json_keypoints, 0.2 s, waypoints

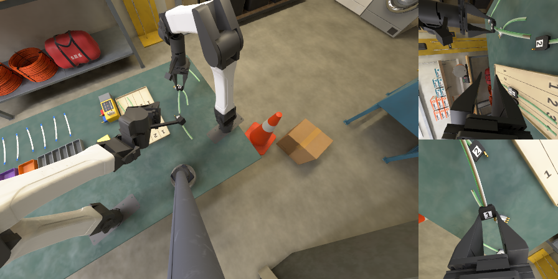R 339 -250 88, -3 14 -99, 71 70 8, 31. L 261 -98 146, 81 -47 -36, -21 34 -92, 27. Camera -118 -37 619, 27 -24 -93, -66 -75 0
{"right": {"points": [342.8, -266.9, 206.3, 320.6, -267.9, 85.6, 357.0, -232.0, 89.5]}, "left": {"points": [163.9, -41.5, 188.6, 255.8, -90.2, 124.3, 265.6, -106.0, 167.5]}}

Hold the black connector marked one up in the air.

{"right": {"points": [360.3, -239.6, 212.3, 330.1, -218.9, 96.2, 370.5, -210.2, 94.6]}, "left": {"points": [183.7, -100.1, 159.9, 282.2, -140.1, 99.5, 291.0, -156.2, 142.8]}}
